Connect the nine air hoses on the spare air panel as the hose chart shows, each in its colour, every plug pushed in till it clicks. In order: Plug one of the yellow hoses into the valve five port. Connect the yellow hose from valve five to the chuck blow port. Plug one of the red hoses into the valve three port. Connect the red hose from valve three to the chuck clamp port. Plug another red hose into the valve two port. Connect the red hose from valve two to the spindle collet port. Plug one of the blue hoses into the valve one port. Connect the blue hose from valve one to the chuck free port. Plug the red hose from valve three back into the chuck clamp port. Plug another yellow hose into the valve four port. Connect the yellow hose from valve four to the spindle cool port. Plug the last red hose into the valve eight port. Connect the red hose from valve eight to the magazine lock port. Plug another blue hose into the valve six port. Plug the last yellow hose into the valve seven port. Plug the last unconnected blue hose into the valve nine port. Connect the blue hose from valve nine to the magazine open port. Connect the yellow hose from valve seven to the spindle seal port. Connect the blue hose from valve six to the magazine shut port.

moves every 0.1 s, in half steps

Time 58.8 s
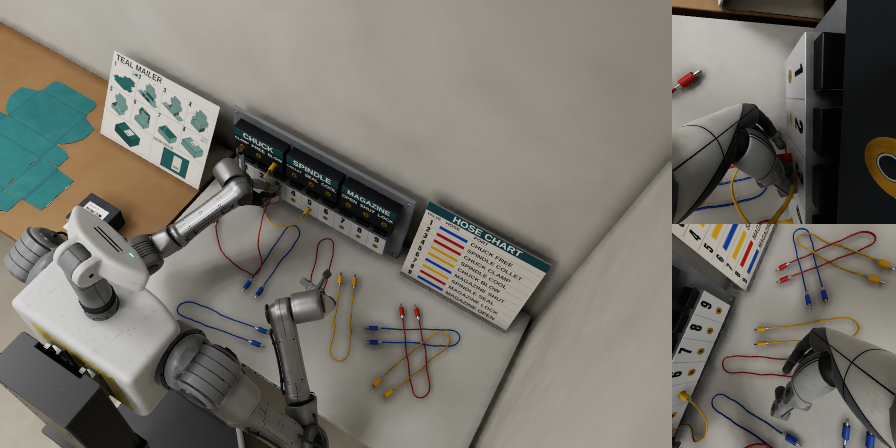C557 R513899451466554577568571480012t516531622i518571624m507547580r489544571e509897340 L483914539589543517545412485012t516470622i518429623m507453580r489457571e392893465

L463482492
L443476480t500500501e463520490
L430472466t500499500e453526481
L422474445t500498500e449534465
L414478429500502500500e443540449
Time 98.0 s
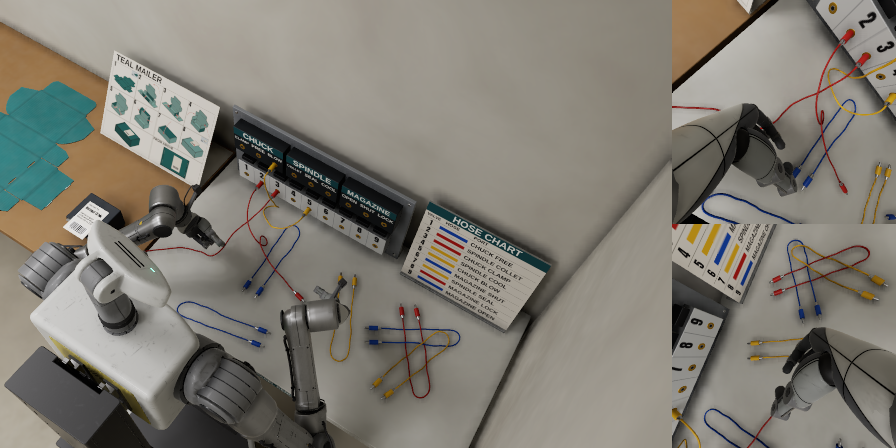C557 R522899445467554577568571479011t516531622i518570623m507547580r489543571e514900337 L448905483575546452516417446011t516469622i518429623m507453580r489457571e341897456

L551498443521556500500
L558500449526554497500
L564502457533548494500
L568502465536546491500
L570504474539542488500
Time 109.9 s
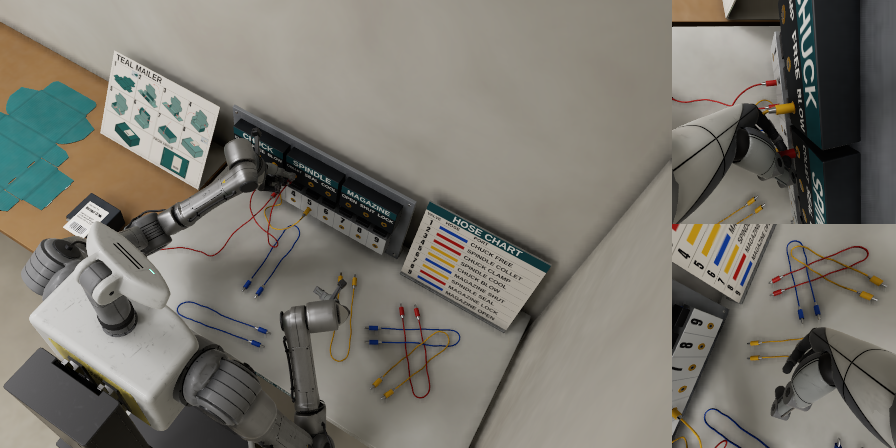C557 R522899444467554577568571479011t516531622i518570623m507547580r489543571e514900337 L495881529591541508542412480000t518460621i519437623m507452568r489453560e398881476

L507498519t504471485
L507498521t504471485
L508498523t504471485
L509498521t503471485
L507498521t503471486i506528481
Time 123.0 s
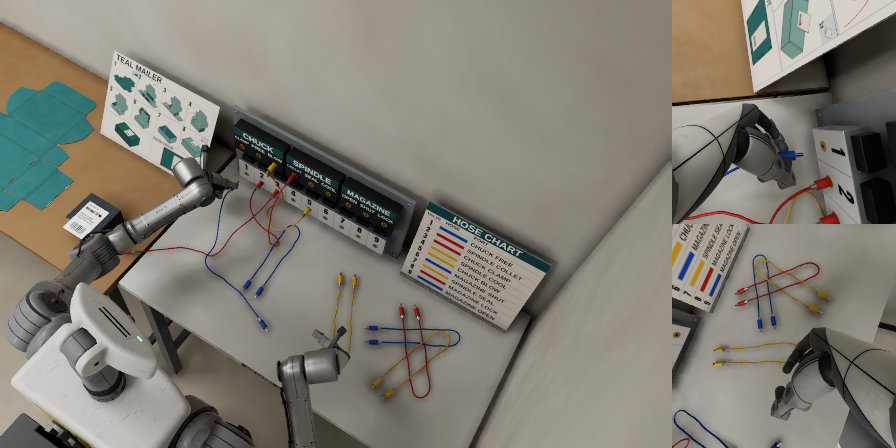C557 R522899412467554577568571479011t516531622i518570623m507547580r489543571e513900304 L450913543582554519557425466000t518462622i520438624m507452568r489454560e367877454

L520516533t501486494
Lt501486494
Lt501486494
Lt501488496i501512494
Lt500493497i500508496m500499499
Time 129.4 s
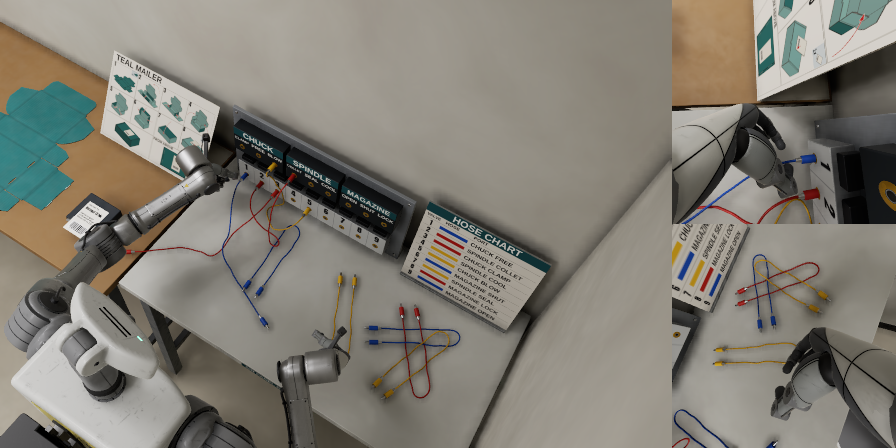C557 R522899412466554577568571480011t516531622i518570623m507547580r489543571e513900304 L446906544577559523563427475012t516470623i518430624m507453579r489457571e369873457

L454478396509518513500e413534468
L480482393516532523500e434520476
L504486402521540529500e457510484
L518490412525542530500e471502492
L525492416529544529500e476500496
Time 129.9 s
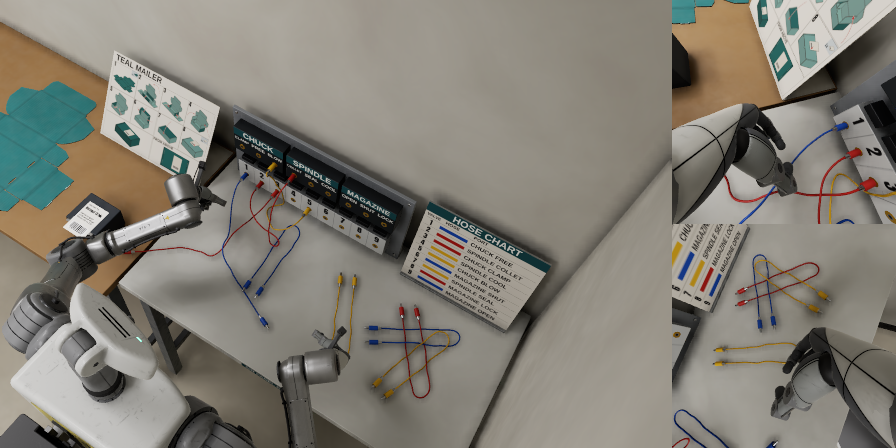C557 R522899412466554577568571480011t516531622i518570623m507547580r489543571e513900304 L441903519569570515566446448011t516469622i518430624m507453580r489457571e352879451

L525494418532544526500e478498496
L525492416533544524500
L525492416534544520500
L526494414535544518500
L526494414536544514500
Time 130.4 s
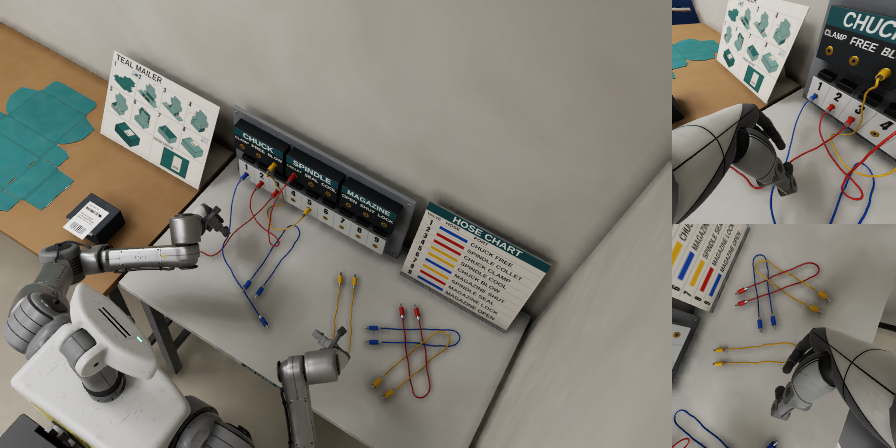C557 R522899412466554577568571480011t516531622i518570623m507547580r489543571e513900304 L447901497558580514546481414011t516469622i518430624m507453580r489457571e347879449

L527494410535546510500e475500491
L527494404533548507500e473498493
L527494395528552504500e470498490
L530494392523554498500e470498490
L531494386518556495500e471496492
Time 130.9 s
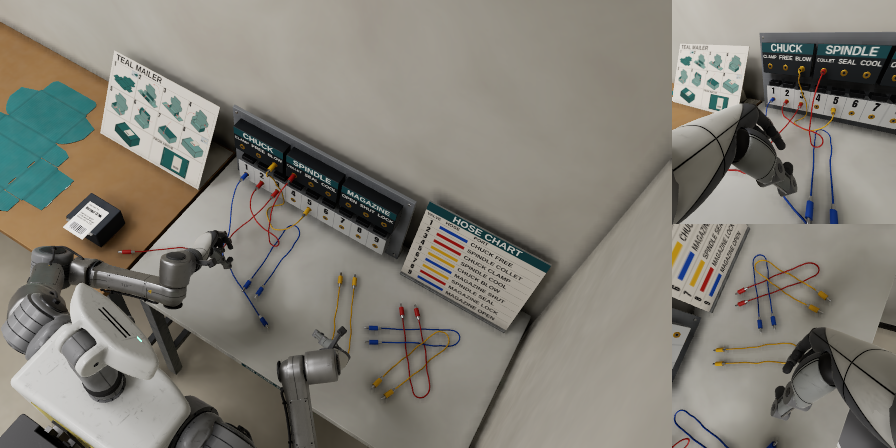C557 R522899412466554577568571480011t516531622i518570623m507547580r489543571e513900304 L455900472559580511505510401011t516469622i518430624m507453580r489457571e340879447

L532494382512558495500e476492497
L534492383501560496500e484484506
L537490382493560496500e495478517
L536490383488560499500e509472529
L536492383485560502500e524466540
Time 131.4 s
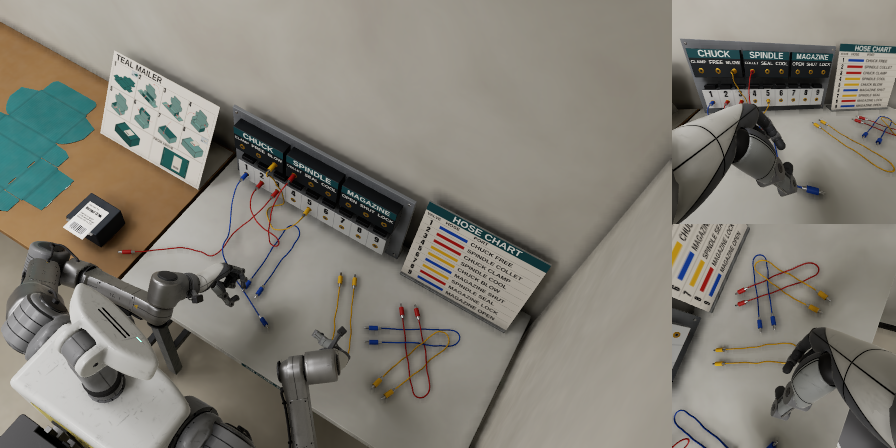C557 R522899412466554577568571479011t516531622i518570623m507547580r489543571e513900304 L464898440559578481456512411011t516469622i518430624m507453580r489457571e338876449

L538492384484560504500e541462547
L537490388484558506500e557460549
L532490407486548506500e556462545
L522492434490534506500e549468534
L512494464495520503500
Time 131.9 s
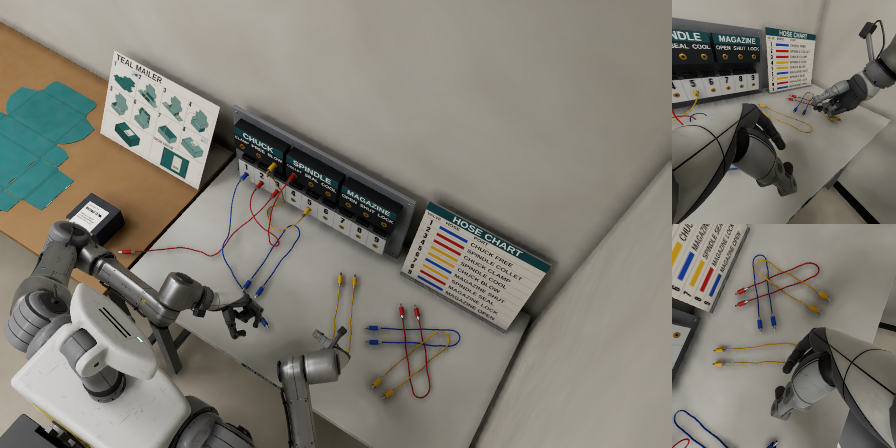C557 R522899412466554577568571479011t516531622i518570623m507547580r489543571e513900304 L472897414540577450422501438011t516469622i518430624m507453580r489457571e351868459

hold
hold
L498498499
hold
B507504500
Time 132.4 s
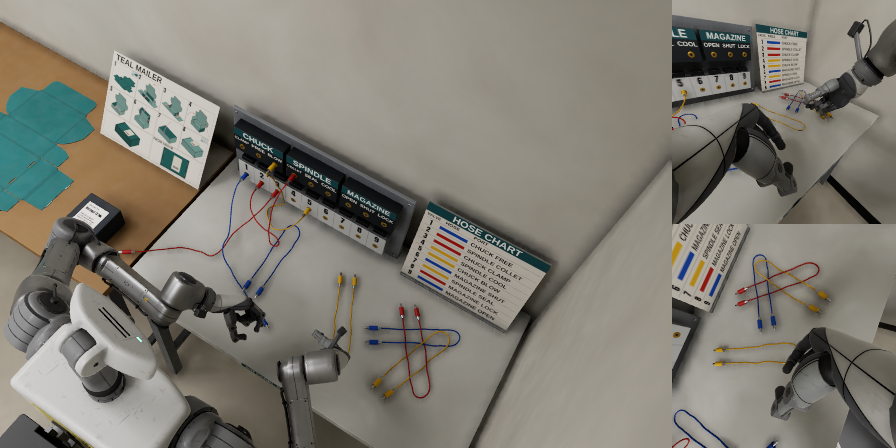C557 R522899412466554577568571479011t516531622i518570623m507547580r489543571e513900304 L473897412538576448419500441011t516469622i518430624m507453580r489457571e352867460

B519511500
L499500504 B533519500
B542525500
B547528500
B545527500
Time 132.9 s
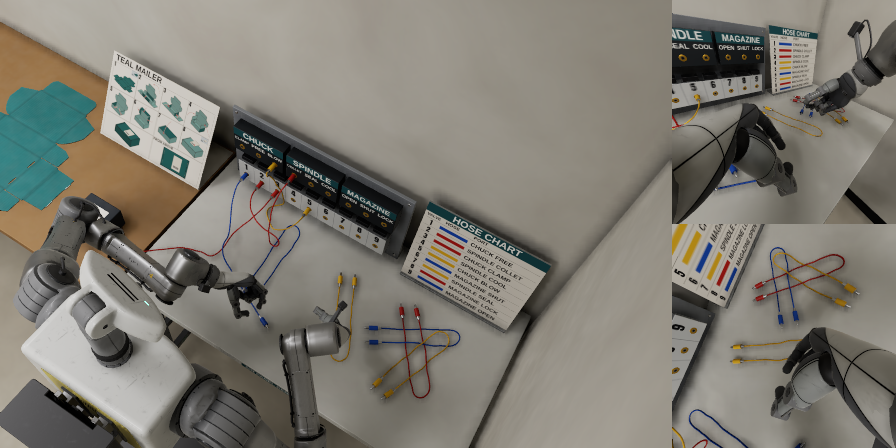C557 R523900433466555577568571479011t516531622i518570623m507547580r489543571e514900324 L473897432538576448419500441011t516469622i518430624m507453580r489457571e353866480

B537522500
B524514500
B510506500
hold
hold
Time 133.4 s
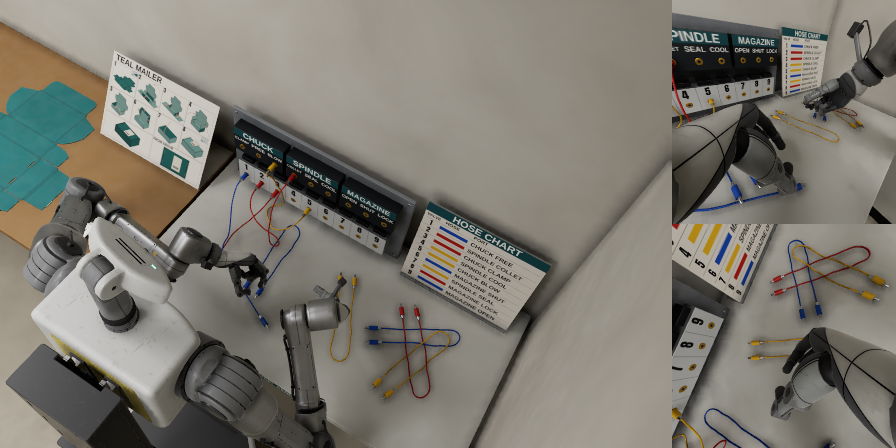C557 R522899445467554577568571479011t516531622i518570623m507547580r489543571e514900336 L473896444538576448419500441011t516469622i518430624m507453580r489457571e353867492

hold
hold
hold
hold
hold
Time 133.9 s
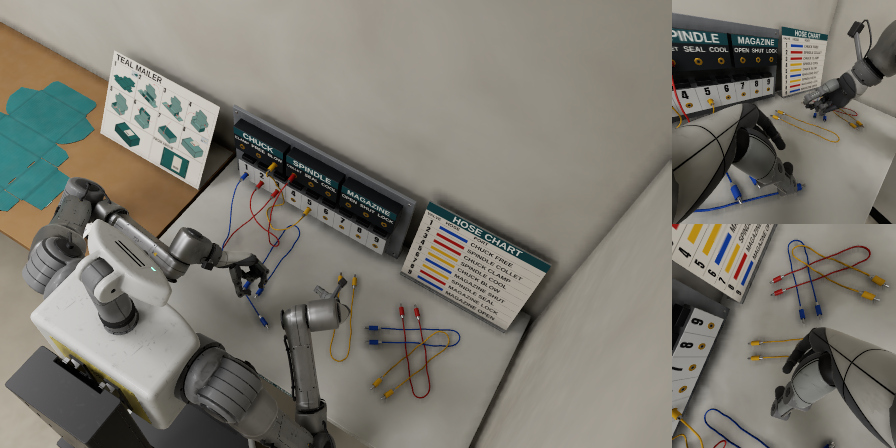C557 R523899445466554577568571479011t516531622i518570623m507547580r489543571e514900337 L473897445538576448419500441011t516469622i518430624m507453580r489457571e353867492

hold
hold
L498502499
L498516499
L499534498
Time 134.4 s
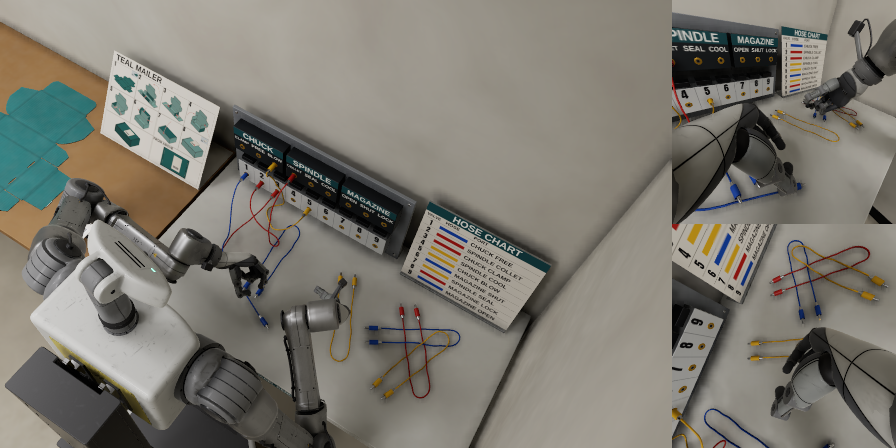C557 R523899445466554577568571479011t516531622i518570623m507547580r489543571e514900337 L473898444538576448419500441011t516469622i518430624m507453580r489457571e353867492

L499552498
L499566498
L499572498
L499572498e493532473
L499560498e496524478
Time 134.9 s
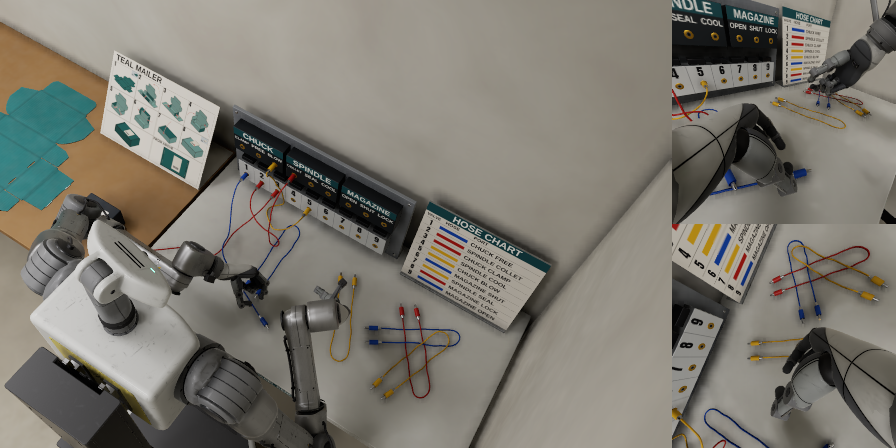C557 R523899445466554577568571479011t516531622i518570623m507547580r489543571e514900337 L473915444538576448419500441011t516469622i518430624m507453580r489457571e350876485

L499544498
L499522498
hold
hold
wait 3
L496498499
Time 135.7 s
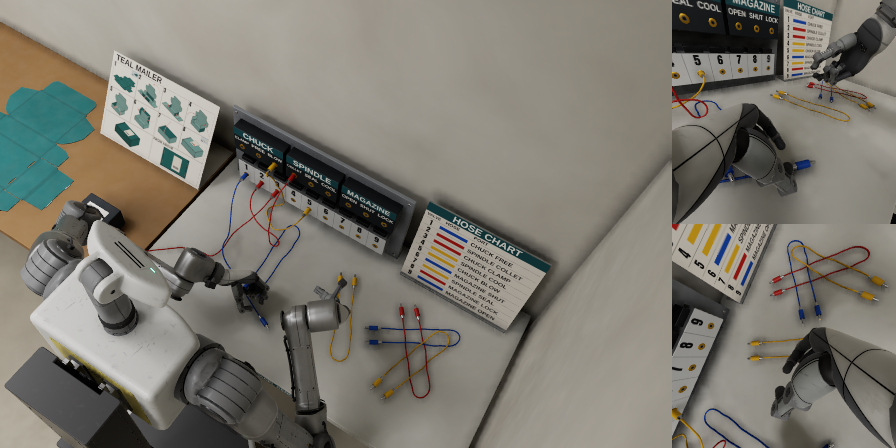C557 R523899445466554577568571479011t516531622i518570623m507547580r489543571e514900337 L473921444538576448419500441011t516469622i518430624m507453580r489457571e349879482

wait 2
L498498499
hold
L501500496
L510512486
L518524474502498501500
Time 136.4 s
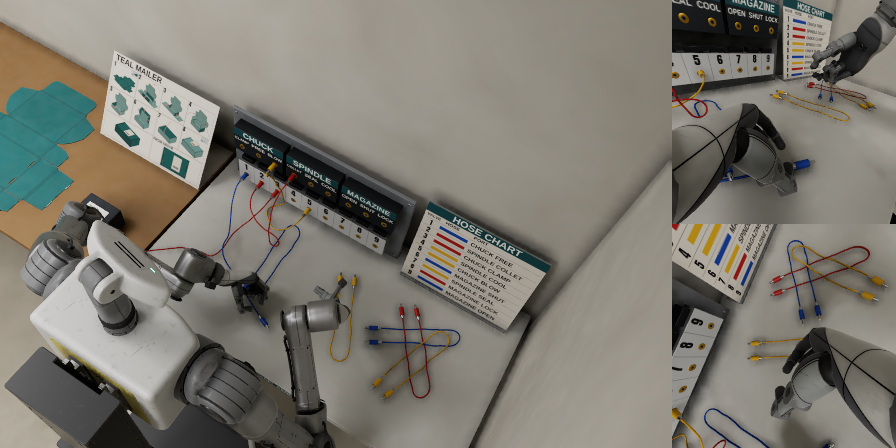C557 R523899445466554577568571479011t516531622i518570623m507547580r489543571e514900337 L474922443538576448419500441011t516469622i518430624m507453580r489457571e350880481

L522534467
L522538467
L515534475500498500500
L508526486
L502514494
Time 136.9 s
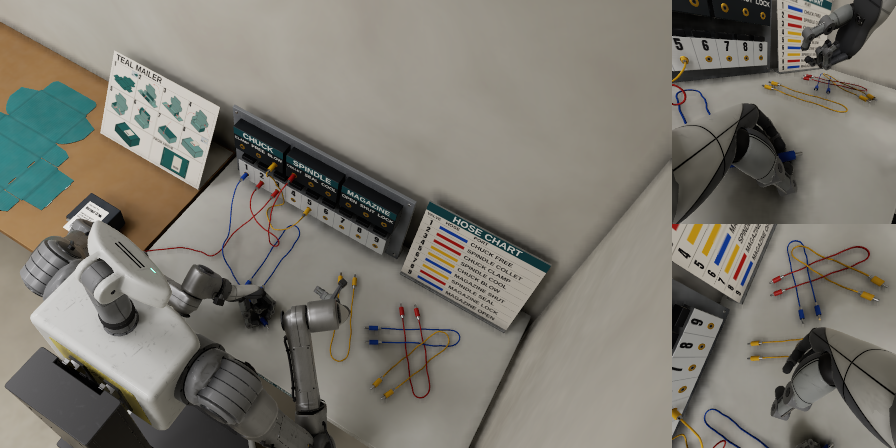C557 R523899445466554577568571479011t516531622i518570623m507547580r489543571e514900337 L479930436538577449420500440011t516469622i518430624m507453580r489457571e355889473

hold
hold
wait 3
L498502499
L498504499
hold
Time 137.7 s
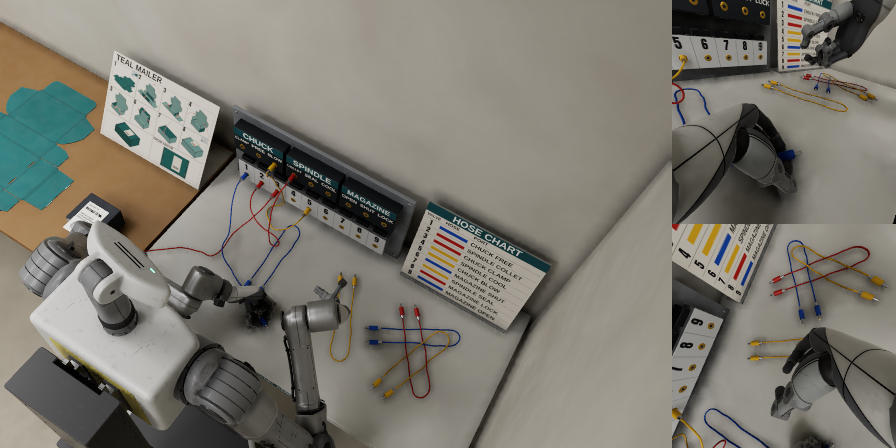C557 R523899444466554577568571480011t516531622i518570623m507547580r489543571e514900337 L479931436539577449420500440011t517469622i518430624m507453580r489457571e355889473

L498506499
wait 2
Lt500497500i500503500
Lt501496500i501505500
hold
Lt500496501i500504501
Li500504500
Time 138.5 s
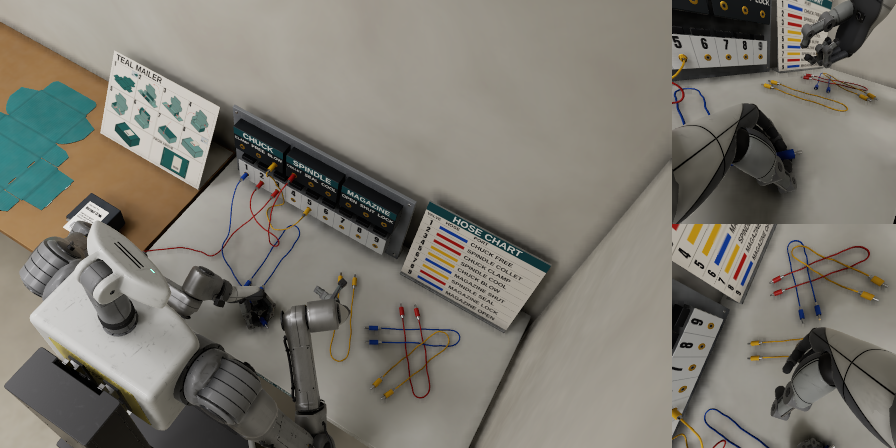C557 R523899445466554577568571479011t516531622i518570623m507547580r489543571e514900337 L479931436539577449420500440005t517465622i519435624m507453580r489457571e355889472

Lt500497501i500505500
Lt500499500i500501500
Lt500494498i501506497m500500499r500500499
Lt501488496i502511494m500500496r500500497
Lt501485495i503514493
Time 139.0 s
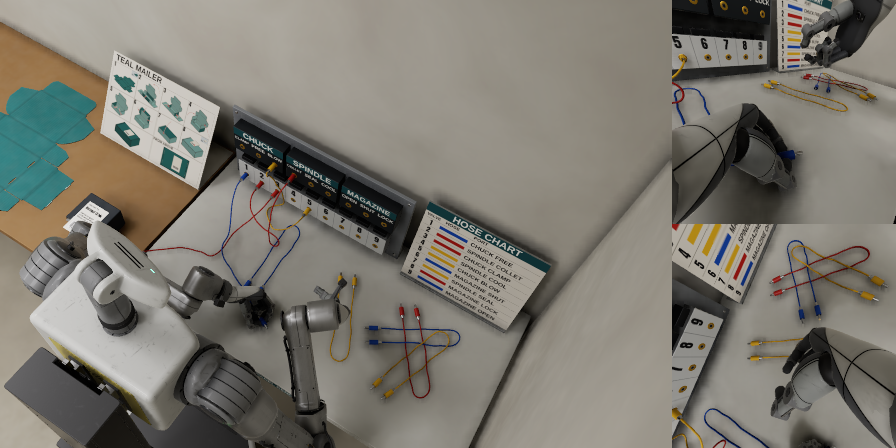C557 R523899445466554577568571480011t516531622i518570623m507547580r489543571e514900337 L479931436539577449420500440001t517463621i519438623m507453578r489457570e355889472

Lt501486495m500500497r500500497
Lt501486496m500500497r500500497
Lt501486496m500500497r500500497
Lt501486496m500500497r500500497
Lt501486496m500500497r500499497
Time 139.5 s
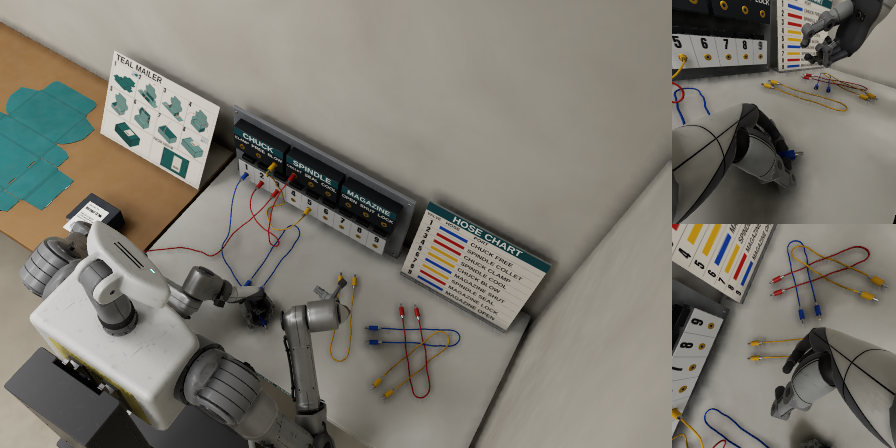C557 R523899445466554577568571480011t516531622i518570623m507547580r489543571e514900337 L479931436539577449420500440001t518462621i520439623m507453573r489457565e355889472

Lt501486496i501513493m500500497r500499497
L499490504500498500500t501486496m500500497r500499497
L497466510499494502500t501486495m500499497r500499498e503484519
L495438517497490503500t501488496i502511495
L493418525494486507500t501490496i502510495m500499499r500498499
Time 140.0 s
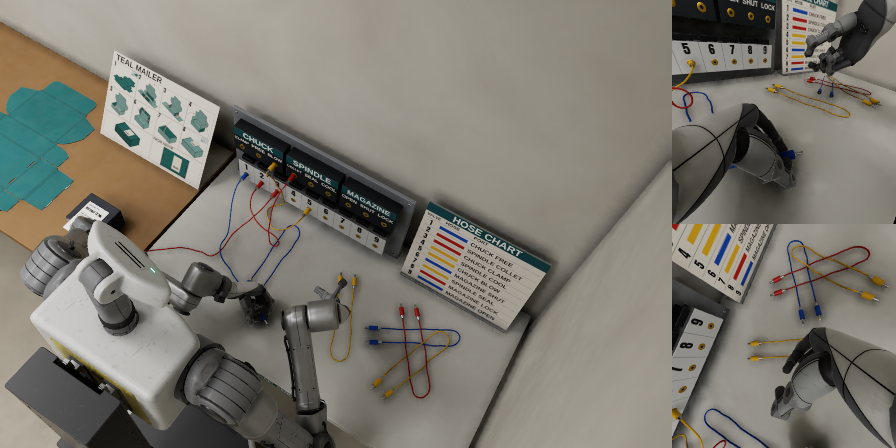C557 R523899445466554577568571479011t516531622i518570623m507547580r489543571e514900337 L479925439540577450423498436001t518463622i519438623m507452568r489455561e355886476

L490410537492480508500t501488496i502511495
L486406550490470512500t501487495i503513493e507460541
L481412561486462515500t501486495e508462539
L478420571481454516500t501486495e505464535
L477428577479450515500t501486495
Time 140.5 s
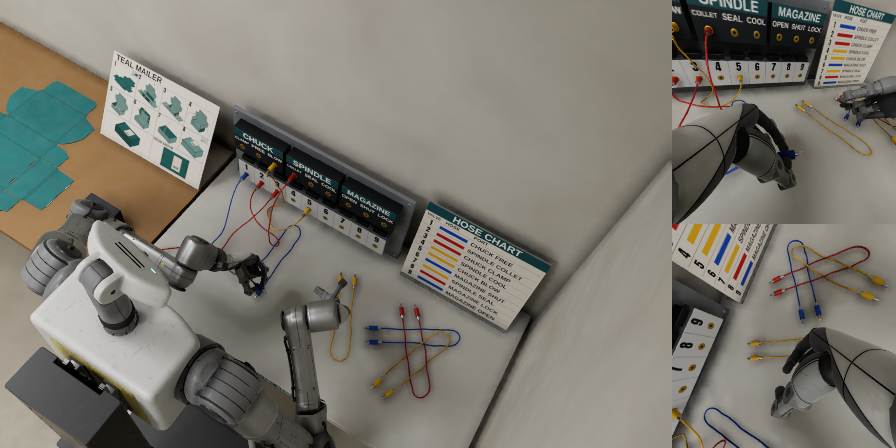C557 R523899445466554577568571480011t516531622i518570623m507547580r489543571e514900337 L475903452546575453445482418001t518462622i521438623m507452568r489453560e356878485

L476430580477448514500t501487495
L474436580476448512500t501487495
L474440580475448510500t501487495
L474446580475448508500t501487495e497468524
L473450582474448505500t501487495
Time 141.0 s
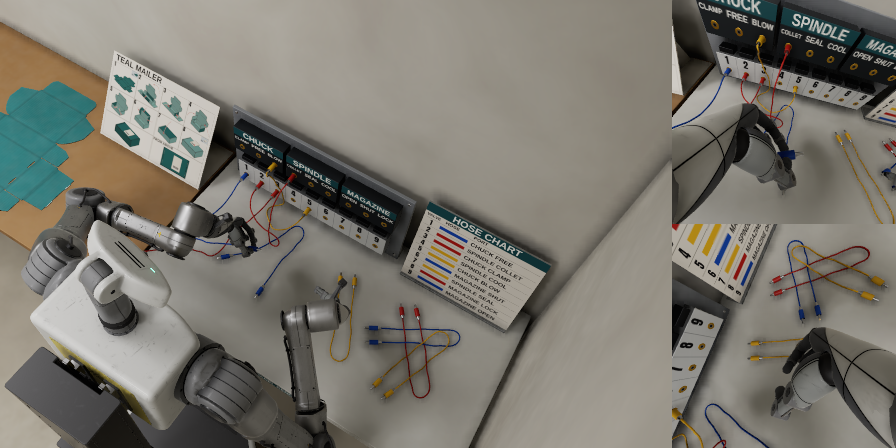C557 R523899445466554577568571480011t516531622i518570623m507547580r489543571e514900337 L469887474560570461489459410001t518462622i521438623m507452568r489453560e355870490

L475456582472448503500t501487495
L473464582471448498500t501487495
L474472580472450496500t501487495
L472478579472450494500t501487495
L474484580474450491500t501487495
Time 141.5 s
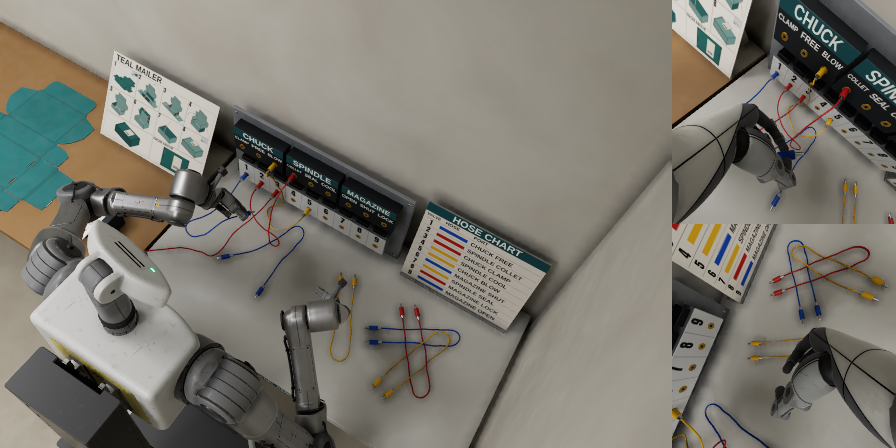C557 R523899445466554577568571480011t516531622i518570623m507547580r489543571e514900337 L463878496576560475526436427001t518462622i521438623m507452568r489453560e352868491

L474492578472450488500t501487495e484506491
L475496576473450484500t501487495
L474496578476450483500t501487495
L478500579478452482500t501487495e507538475
L485506583483454481500t501487495e538562459
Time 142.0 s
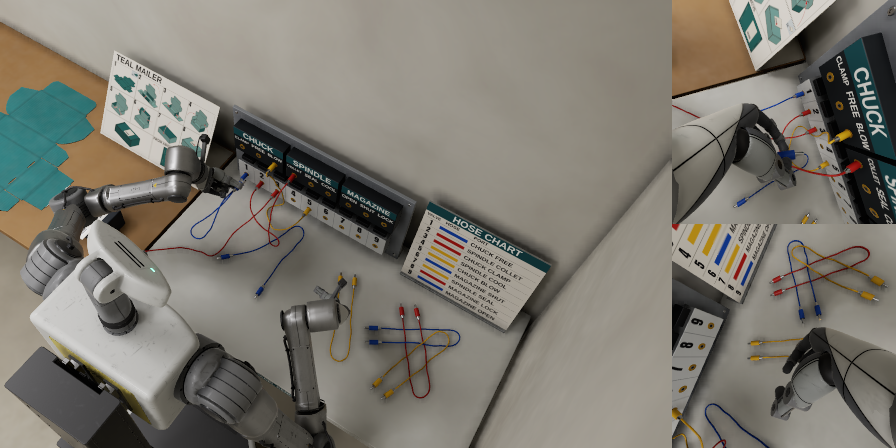C557 R522899445466554577568571479011t516531622i518570623m507547580r489543571e514900337 L458876518589545499541417461001t518462622i521438623m507452568r489453560e349872487

L498514582486462484500t501487495e555562459
L517522575492476490500t501487495e568544471
L526524563499488496500t501487495e564526486
L530522550t501487495
L522514533502498501500t501487495
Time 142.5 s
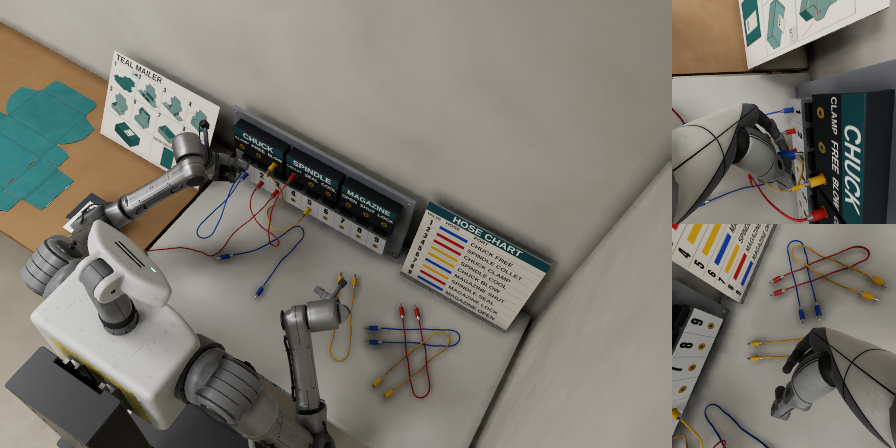C557 R523899445466554577568571479011t516531622i518570623m507547580r489543571e514900337 L462881538592538513540412476001t518462621i521438623m507452568r489453560e362882481

Lt501486495
L502498501t501486495
Lt501491497i499509496
Lt501495499i499505498
hold
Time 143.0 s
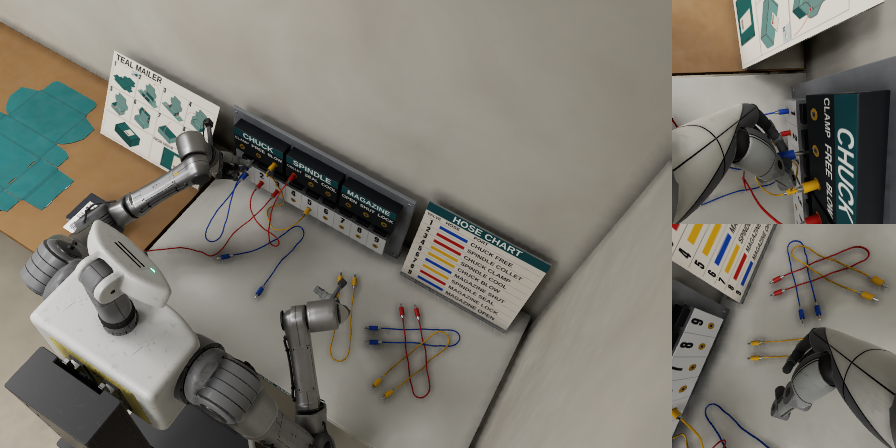C557 R522899445466554577568571479011t516531622i518570623m507547580r489543571e514900337 L463882540592538514540412475002t518463622i519438624m507452568r489453560e364882482

Lt501494498
Li501506497
hold
hold
hold
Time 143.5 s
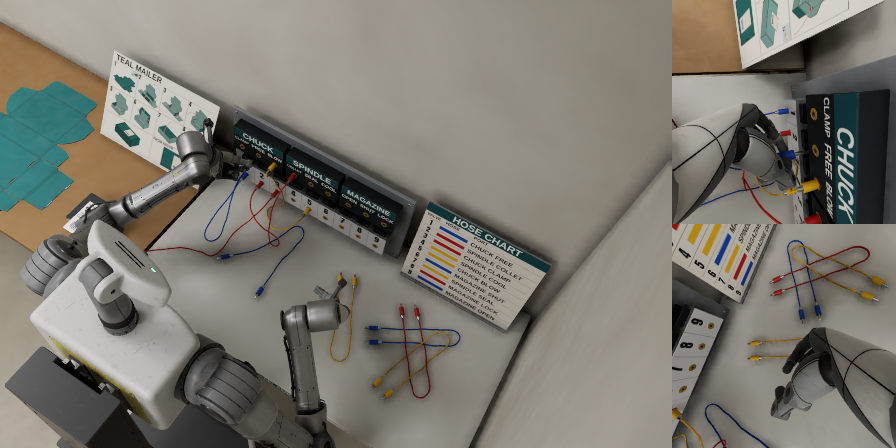C557 R523899445466554577568571479011t516531622i518570623m507547580r489543571e514900337 L463882540592538514540412475002t517463622i519438624m507452568r489453560e364882482

hold
hold
hold
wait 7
Lt500494498
Lt500494498
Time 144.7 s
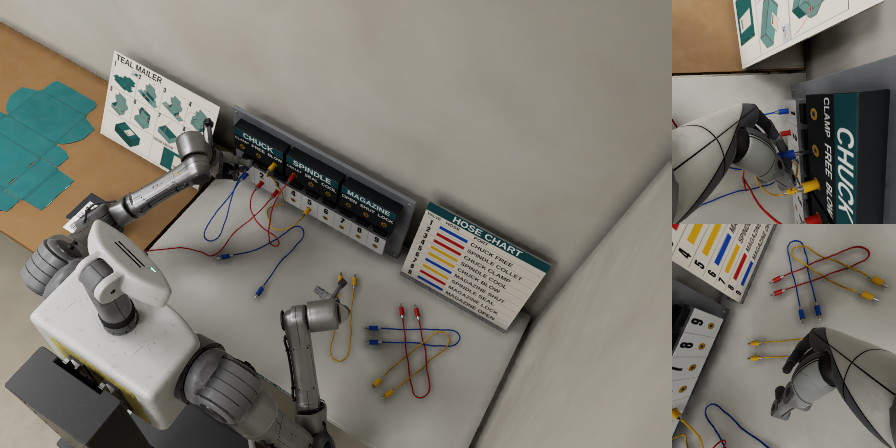C557 R523899445466554577568571479011t516531622i518570623m507547580r489543571e514900337 L463882540592538514540412475002t517463622i519438624m507452568r489453560e364882482

L500498500498500501500t500491497i501509496
L504496507493502504500t500486495i502513493
L509494513488502507500t500486495
L511494513487502509500t501486494i503514493
L509494511490502508500t500486494
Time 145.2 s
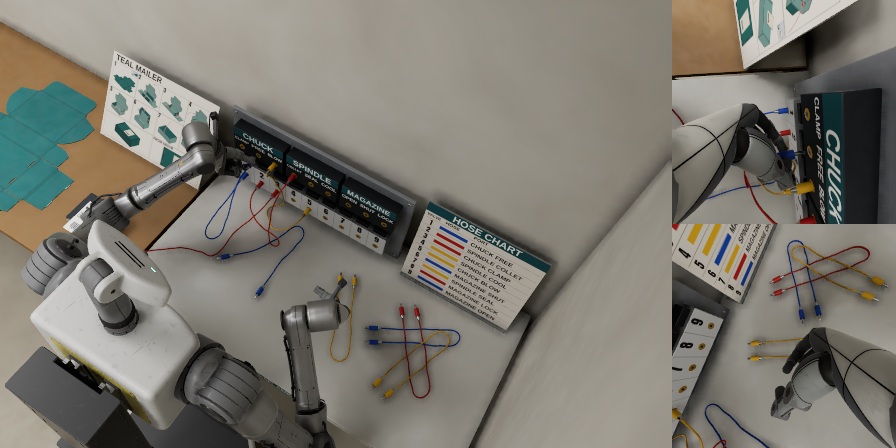C557 R523899445466554577568571479011t516531622i518570623m507547580r489543571e514900337 L465882542590543509544412482001t518462622i520438623m507452568r489453560e368878485

L506496510t500486495
L504496509t500486495
L504498509500500500500t500486495
L504498507t500486495
L504498507t500486495
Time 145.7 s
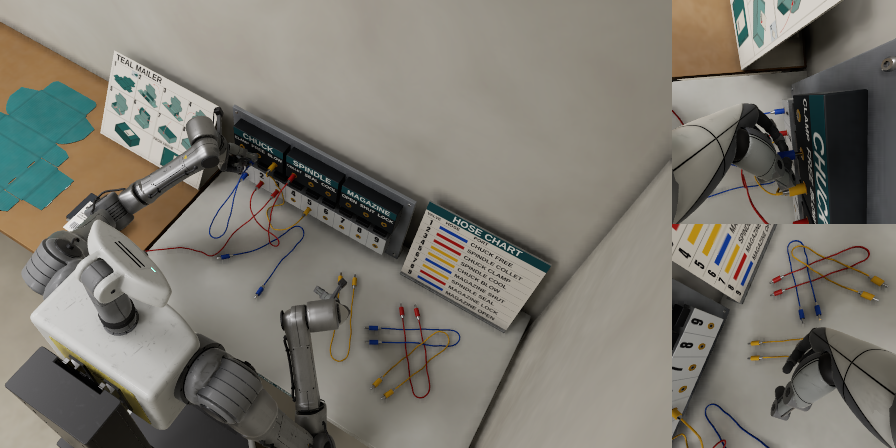C557 R523899445466554577568571479011t516531622i518570623m507547580r489543571e514900337 L466882545589544508545412483001t518462622i521438623m507452568r489453560e371876487

L505496505t500486495
Lt501483493i502516491
L501498502t501480492i502519489
Lt502477490i505522487
Lt502475489i505524485
